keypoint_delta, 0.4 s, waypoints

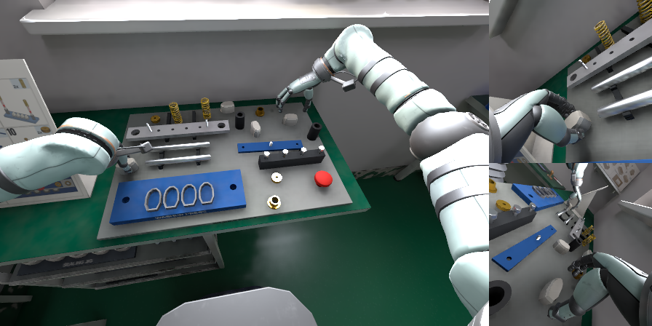R 166 384 478, 0 100 0, -100 0 -1, 64, tips 13 1 104, 20 78 105, 5 78 105. L -285 416 277, 0 100 0, 58 0 -82, 21, tips 12 -22 104, 20 -55 106, 5 -56 105. Base. Head -9 41. Camera 454, 3 82 57, 100 -4 0

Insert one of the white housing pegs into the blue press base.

R500500500495499499504499499t500500500i500500500m500500500 L538464482477499507521499493t501486497i499508498m500505498 B500500500
